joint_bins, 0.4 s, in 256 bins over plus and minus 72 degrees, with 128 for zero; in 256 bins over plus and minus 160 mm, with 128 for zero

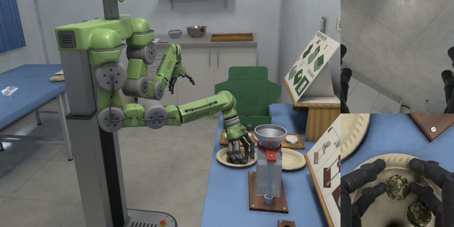R joints -27 -7 78 27 123 105 -60, 580 -58 27, 36 -27 -89, -61 -79 0, 29, tips 18 -22 147, 18 23 147, -18 23 147, -18 -23 147. L joints 75 -28 83 73 128 137 85, 192 613 133, 9 33 -94, -84 -49 -25, 126, tips 18 74 147, 18 -74 147, -18 -74 147, -18 74 147. Torso joints 621. Base. Camera 551 -1264 706, -21 91 -37, 98 21 -5

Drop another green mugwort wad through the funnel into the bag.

128 128 128 128 128 128 128 18 128 131 125 128 121 124 128 122 123 128 134 123 128 128 128 128 128 128 128 255 128 128 128 128 128 128 128 128 128 128 128 128 128 128 128 128
